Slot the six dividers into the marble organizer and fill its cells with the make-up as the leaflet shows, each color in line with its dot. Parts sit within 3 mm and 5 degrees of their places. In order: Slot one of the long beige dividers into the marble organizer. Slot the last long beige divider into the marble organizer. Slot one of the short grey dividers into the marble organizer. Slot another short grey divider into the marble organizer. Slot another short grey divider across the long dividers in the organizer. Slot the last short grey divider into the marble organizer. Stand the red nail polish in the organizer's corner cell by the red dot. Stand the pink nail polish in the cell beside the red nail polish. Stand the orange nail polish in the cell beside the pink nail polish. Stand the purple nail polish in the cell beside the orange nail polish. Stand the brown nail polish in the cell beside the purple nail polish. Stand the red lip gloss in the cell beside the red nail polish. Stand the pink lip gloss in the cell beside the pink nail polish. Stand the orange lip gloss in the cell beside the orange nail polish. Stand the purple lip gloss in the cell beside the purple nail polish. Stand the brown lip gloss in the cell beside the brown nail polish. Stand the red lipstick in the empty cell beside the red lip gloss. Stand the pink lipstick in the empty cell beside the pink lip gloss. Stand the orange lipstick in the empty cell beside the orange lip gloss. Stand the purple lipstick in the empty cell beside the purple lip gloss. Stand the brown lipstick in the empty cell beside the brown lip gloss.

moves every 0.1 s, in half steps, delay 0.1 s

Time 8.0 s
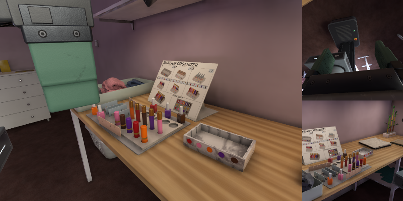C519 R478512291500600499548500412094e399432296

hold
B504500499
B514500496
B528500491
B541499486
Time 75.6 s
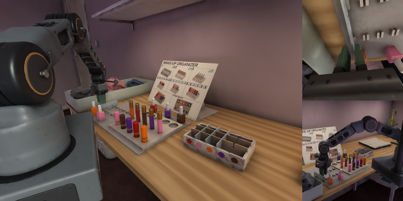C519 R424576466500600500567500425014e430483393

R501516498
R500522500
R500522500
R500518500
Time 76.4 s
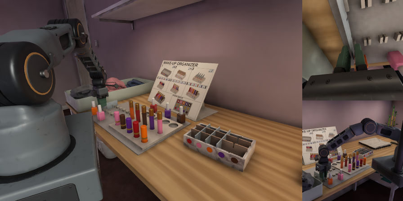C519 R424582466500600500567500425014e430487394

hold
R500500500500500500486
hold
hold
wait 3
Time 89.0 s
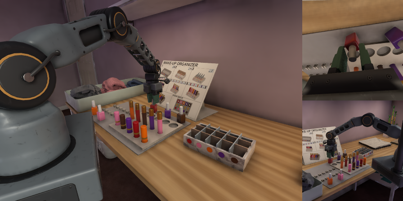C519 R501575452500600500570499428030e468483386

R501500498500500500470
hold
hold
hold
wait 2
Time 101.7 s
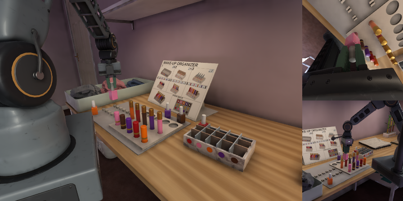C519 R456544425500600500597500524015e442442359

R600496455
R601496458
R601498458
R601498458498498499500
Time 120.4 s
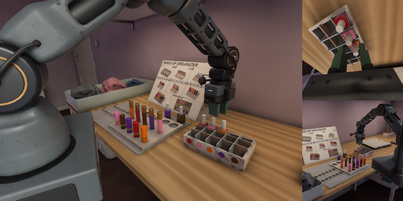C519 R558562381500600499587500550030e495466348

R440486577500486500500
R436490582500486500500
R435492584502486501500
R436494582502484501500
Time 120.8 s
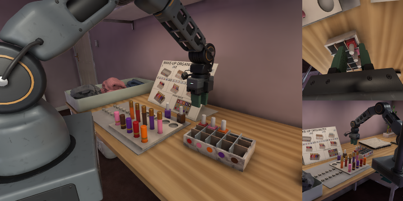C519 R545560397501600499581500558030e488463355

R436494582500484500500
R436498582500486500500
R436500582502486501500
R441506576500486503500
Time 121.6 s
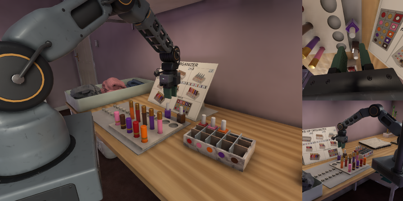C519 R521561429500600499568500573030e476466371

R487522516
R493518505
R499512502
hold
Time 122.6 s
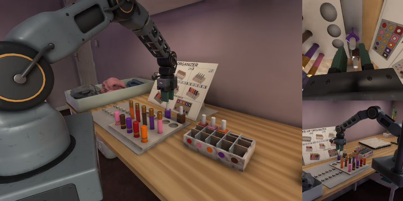C519 R519566432500600499568500574030e476470374

R500534500
R500538500
R500532500
R500520500
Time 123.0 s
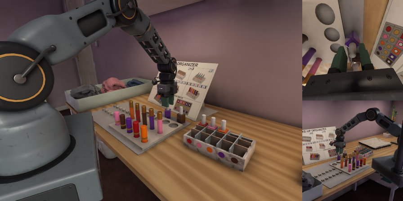C519 R518573432500600499568501574030e477474376

R501510498
hold
R500500500
hold
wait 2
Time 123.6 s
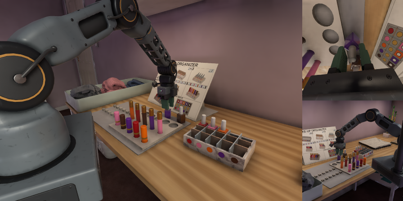C519 R519575432500600499568500574030e477475376

R500500500500500500470
hold
hold
hold
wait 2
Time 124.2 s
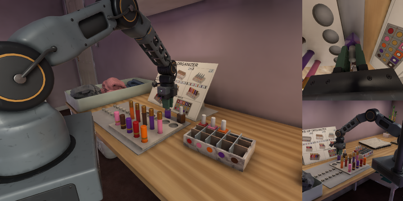C519 R519575432500600499568500574015e477475376

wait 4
R500490500
R501480498
R501464498
R501450498
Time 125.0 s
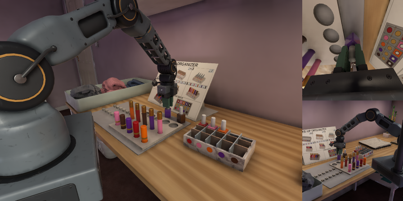C519 R519573432500600499568500574015e477474376

R505434494500506500500
R513428484500512500500
R528428466500516500500
R540432450500518500500
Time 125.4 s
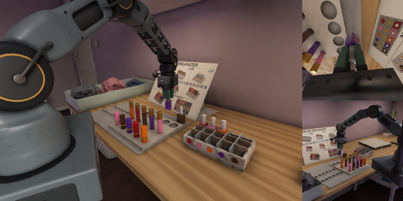C519 R520561430501600499571500571015e475467372

R552442436500520500500
R556454427499520502500
R563464422499520502500
R564470421500520500500
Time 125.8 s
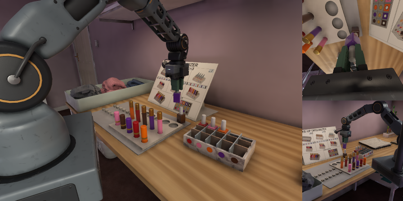C519 R530548417500600500580500560015e477459363

R565476419500520500500
R565480419498520499500
R567482418498520499500
R565484416500520500500
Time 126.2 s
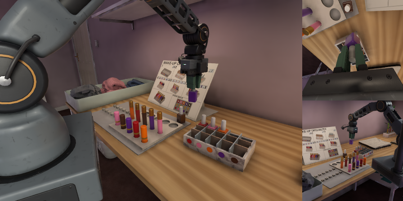C519 R544543400500600499588500548015e482457354

R565488416500520500500
R565492419500520500500
R563500422498518499500
R560508425498518499500
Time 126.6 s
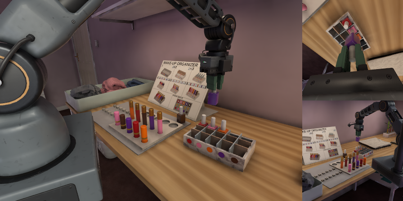C519 R558540382500600500594500534015e488457346

R549520439500516500500
R536528455500512500500
R523532472498508499500
R511532486
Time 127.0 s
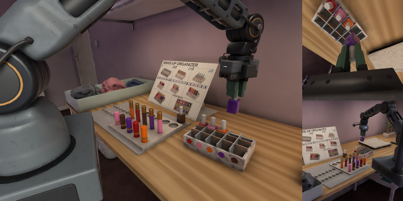C519 R568544369500600499597501523015e494462342

R504524495
R501514498
R500504500
hold
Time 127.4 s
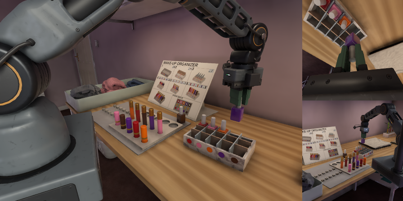C519 R570549367500600499598500521015e496465341

hold
hold
R500510500500502500500
R500522500
R500538500
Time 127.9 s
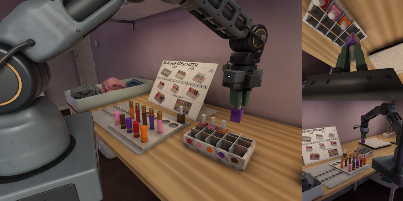C519 R570550367500600499598500521015e496465341

R500550500
R500560500
R500564500
R500560500
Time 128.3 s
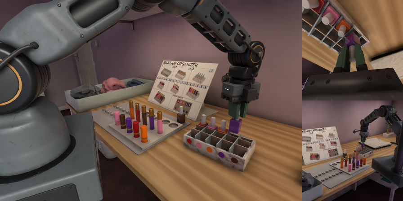C519 R570562367500600499598500521015e499469342

R500552500
R500536500
R500522500
R498514499
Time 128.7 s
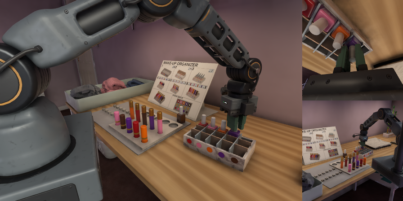C519 R570572367500600499598500521015e502475343

R500510500
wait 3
R500502500500500500515
hold
hold
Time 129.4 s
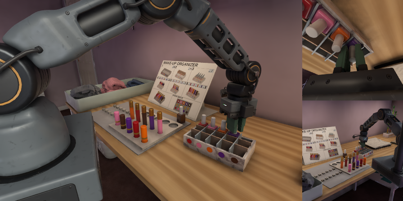C519 R570573367500600499598500521015e503476344

hold
hold
hold
hold
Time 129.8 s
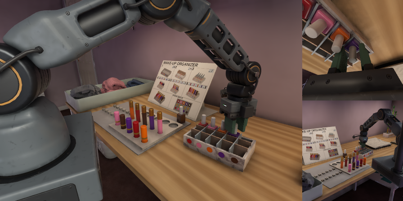C519 R570574367500600499598500521030e503476344

hold
R500492500
R500482500
R500468500
R497458503
R490460512500504500500
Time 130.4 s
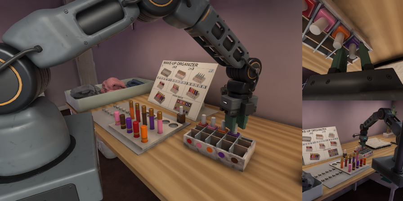C519 R570570367500600499598500521030e502474343

R480466525500506500500
R468476543500508500500
R458478559500508500500
R445482571502510501500
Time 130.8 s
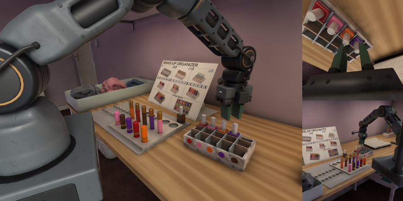C519 R566563373500600499599500517030e498469345

R439486579502512501500
R438490583500512500500
R438492583500512500500
R438494583500512500500
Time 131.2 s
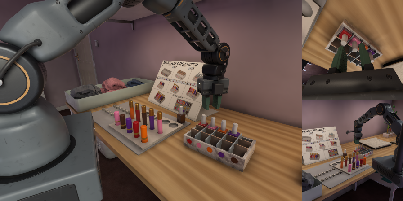C519 R553560389500600499600500509030e491465352

R438498583502512501500
R441502579502512501500
R449508569500510500500
R458514556500508500500
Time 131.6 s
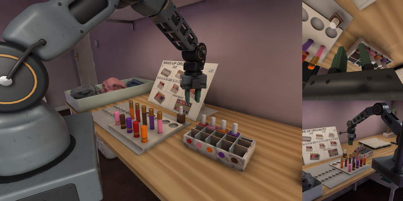C519 R541559407500600500600500500030e485464360

R468520543502506501500
R480522528502504501500
R490524512
R496518505
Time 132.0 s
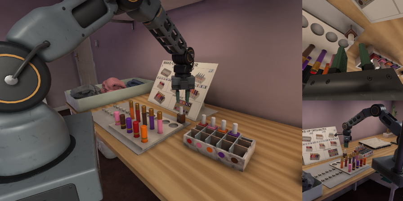C519 R534562416500600500600500495030e482467366

R499512502
hold
hold
hold
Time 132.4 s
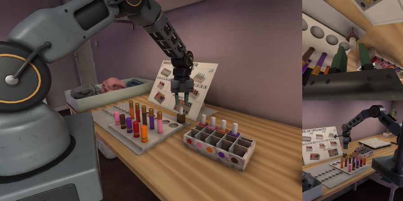C519 R533566417500600500600500495030e483468367

R500512500
R500524500
R500536500
R500538500
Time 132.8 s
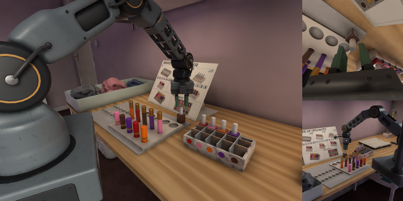C519 R533568417500600500600500495030e483470367

R498532499
R500520500
R500510500
hold
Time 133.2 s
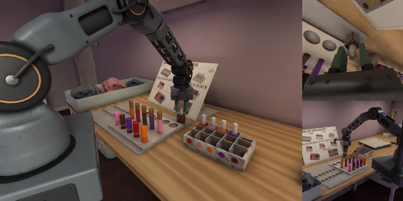C519 R533575417500600500600500495030e485473369

hold
hold
R501500498500500500470
hold
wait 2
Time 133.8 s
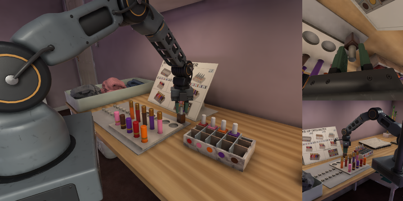C519 R533575417500600500600500495024e485473369

hold
hold
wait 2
R500490500
R500478500
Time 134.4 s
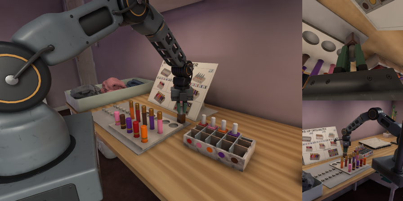C519 R533575417500600500600500495015e485473369

R501458498500498500500
R505444494500496500500
R515430479500492500500
R529424461500488500500
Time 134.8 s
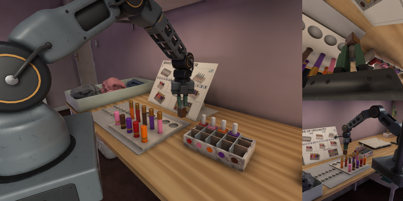C519 R534566416500600500600500497015e483469367

R545426444500488500500
R554436430499488502500
R560448423499486502500
R564456418500486500500
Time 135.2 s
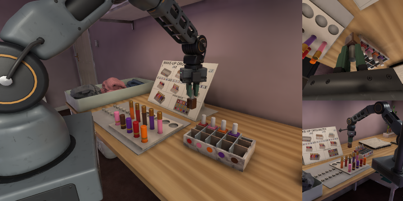C519 R543551403500600500600500506015e484461358

R566464415498486499500
R568470413498486499500
R568474413500486500500
R569478412500488500500
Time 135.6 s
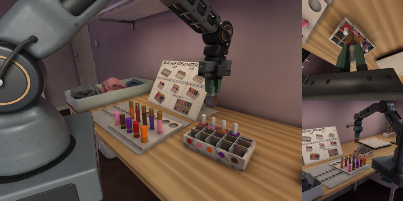C519 R557544385500600500599500517015e488459349

R568488413500488500500
R564498418498488499500
R555510432498488499500
R541522446500490500500
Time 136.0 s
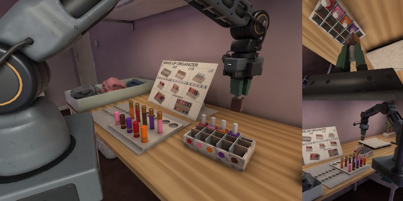C519 R571542367500600499597500526015e495462341

R528530466
R515532481501498498500
R505526494
R501516498
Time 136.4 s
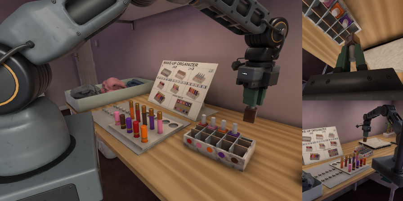C519 R576548360500600500596500529015e500468338

R500508500
hold
hold
hold
R499508502
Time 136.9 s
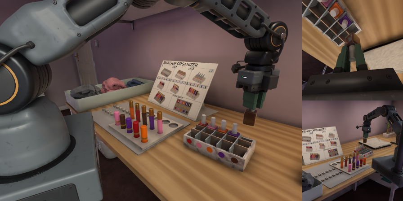C519 R576549360500600500596500529015e500469338

R499520502
R498538499
R500550500
R500562500
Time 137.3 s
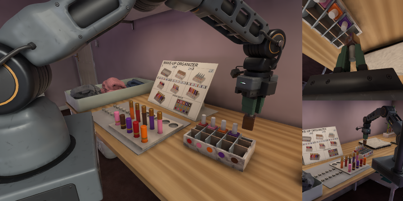C519 R576555360500600500596500529015e501470338

R500564500
R500560500
R500550500
R500536500
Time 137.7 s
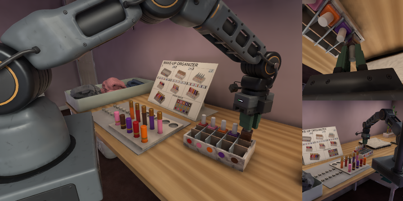C519 R576568360500600500596500529015e504476339

R498524499
R500514500
R500510500
hold
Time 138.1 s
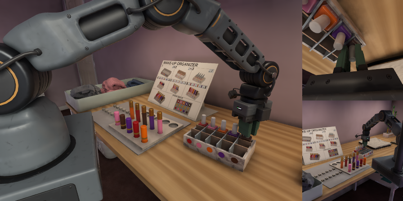C519 R576573360500600500596500529015e506480340

hold
R500502500500500500515
hold
hold
hold
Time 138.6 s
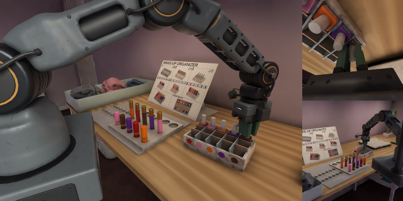C519 R576573360500600500596500529019e506480340

hold
hold
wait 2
R500490500500500500505
R500480500
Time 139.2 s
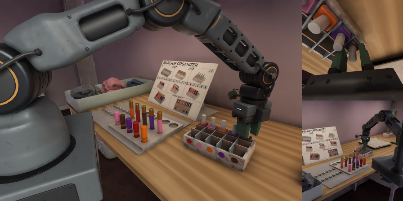C519 R576573360500600500596500529030e506480340

R498468499
R496462502
R484460510500504500500
R468466520499510502500
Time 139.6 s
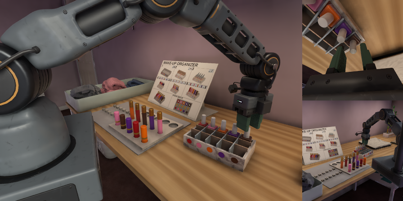C519 R576566361500600500596500529035e504476339

R449474531499514502500
R435478540500518500500
R421480550500520500500
R412482555500522500500
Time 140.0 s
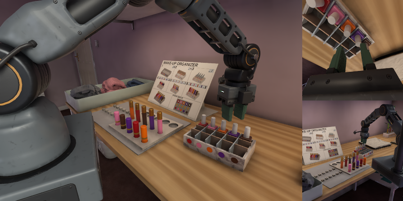C519 R564561368500600500598500518035e498467342

R408486557500522500500
R407488558500522500500
R407490558500522503500
R408490557500522503500
